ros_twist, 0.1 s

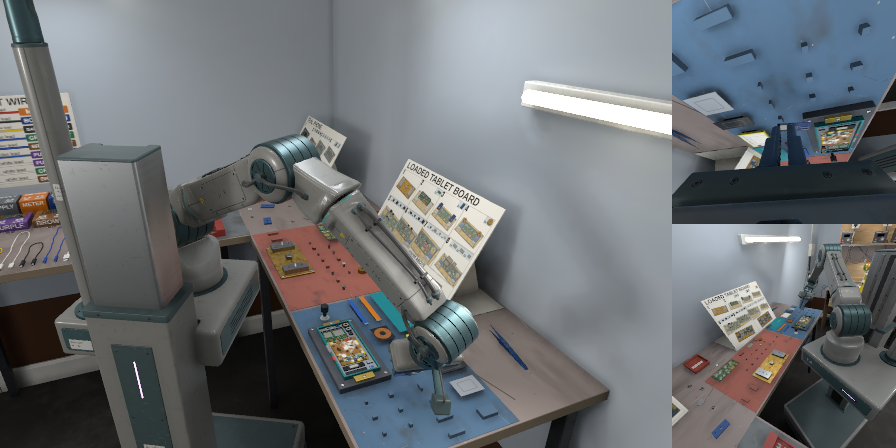R -153 -512 55, 58 13 -81, -27 96 -3, 8. Base. Camera -817 -455 636, 90 11 -41, 12 -99 0

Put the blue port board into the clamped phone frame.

twist: {linear: {x: 0.050, y: 0.176, z: -0.006}, angular: {x: -0.28, y: 0.61, z: 0.29}}
gripper: {position: 0.006}
cmd_vel: {linear: {x: 0.000, y: 0.000}, angular: {z: 0.00}}
